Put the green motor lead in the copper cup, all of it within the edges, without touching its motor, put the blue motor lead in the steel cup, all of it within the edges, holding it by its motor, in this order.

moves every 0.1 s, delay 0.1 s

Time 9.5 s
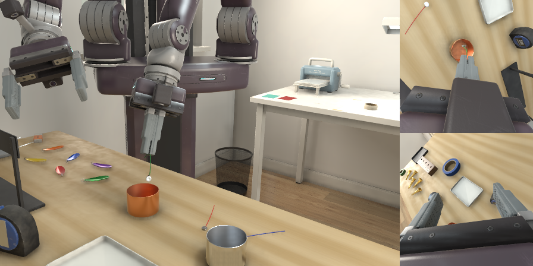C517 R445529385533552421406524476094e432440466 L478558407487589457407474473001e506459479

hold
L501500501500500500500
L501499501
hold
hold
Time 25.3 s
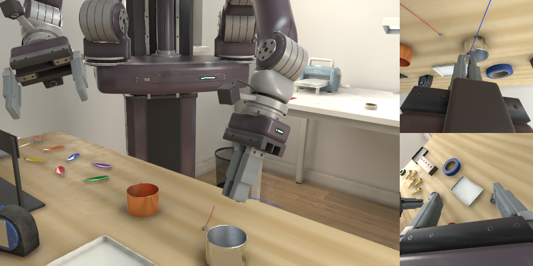C517 R445529386533552421406524476094e432440467 L516563378470589466555487417008e532474454

L483483478490486501500
L478486470490485505500
L475490466491486508500
L475493466492488511500
L477496468492491513500
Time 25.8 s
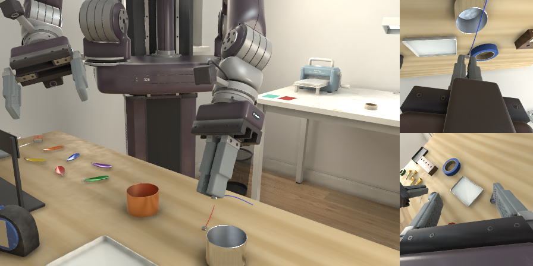C517 R445529386533552421406524476094e432440467 L504556361476579443576480439008e523475454

L481497473493493513500
L489498484495496509500
L496498495
hold
hold
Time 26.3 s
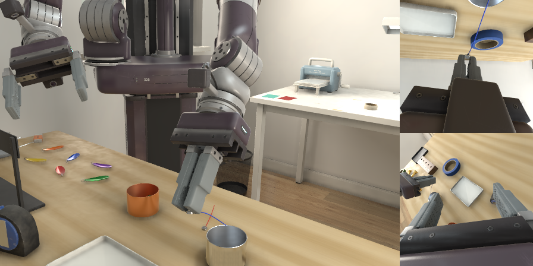C517 R445529386533552421406524476094e432440467 L499556353470571436582485445008e521482452

L501500501
L502503502
L504513504
L506522507501500499500
L508526510503500499500
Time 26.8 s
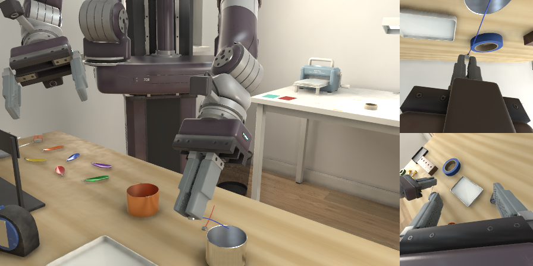C517 R445529386533552421406524476094e432440467 L500561354471572437582485445008e522485452

L511523511506500498500
L515516514510500496500
L518509517512500494500
L519505517513500492500
L518504517513499491500
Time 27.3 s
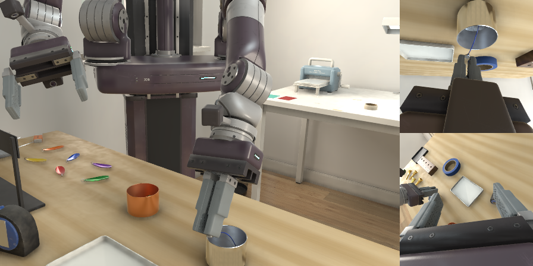C517 R445529386533552421406524476094e432440467 L507569361475582449581489443008e524485450

L516504515512499490500
L514504512510499491500
L508501507506499495500
hold
hold
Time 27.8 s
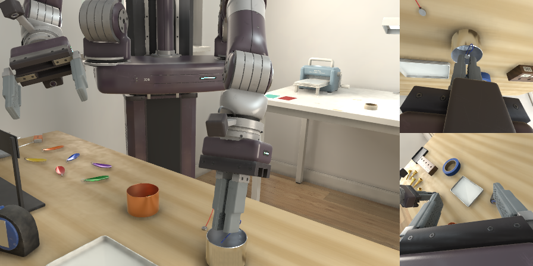C517 R445529386533552421406524476094e432440467 L513571366487592463581488442008e524485449

hold
L501507501502499495500
L501515501505499491500
L502517500504499492500
L501515499502499496500
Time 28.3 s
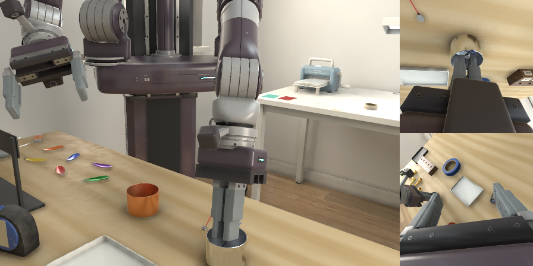C517 R445529386533552421406524476094e432440467 L513575366495595468580485442008e522490448

L501513498
L501510498
L501505499
hold
hold
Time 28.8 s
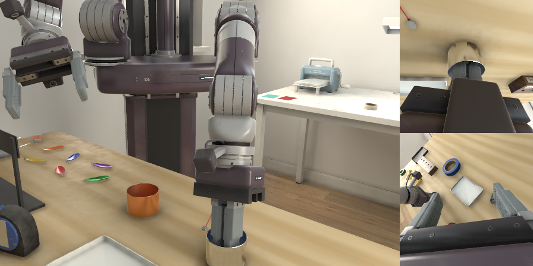C517 R445529386533552421406524476094e432440467 L514581365497595469580484443008e521502448

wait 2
L500499502500500500510
L500499502500500500504
L501497502
L501488505
L501477508
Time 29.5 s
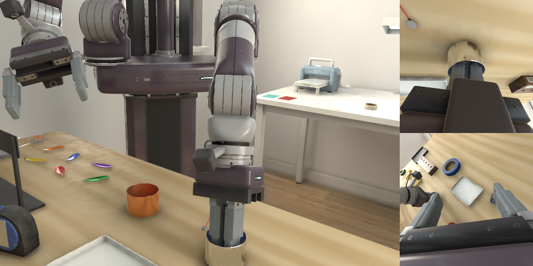C517 R445529386533552421406524476094e432440467 L513581365497595469580484443012e521501448

L502469512499500499500
L502464514498501499500
L502460515495502500500
L503459516493502501540
L503458518491503500540
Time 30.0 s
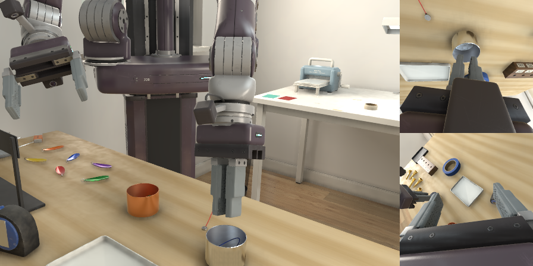C517 R445529386533552421406524476094e432440467 L514563371497593463579480442013e521471453

L503458518490503500540
L502461517491503500517
L502466515492503499500
L502480510495502499500
hold
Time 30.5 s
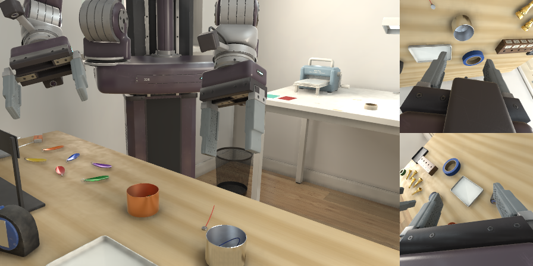C517 R445529386533552421406524476094e432440467 L515544379495586449576470443070e522453464

L501499501
hold
hold
hold
hold
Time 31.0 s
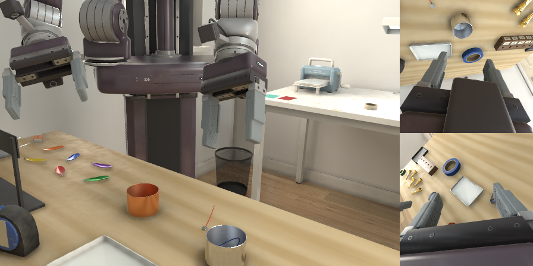C517 R445529386533552421406524476094e432440467 L515543379495585448576469443070e522451465

hold
hold
hold
hold
hold
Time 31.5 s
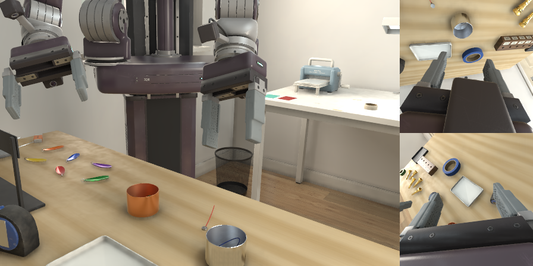C517 R445529386533552421406524476094e432440467 L515543379495585448576469443070e522451465

done
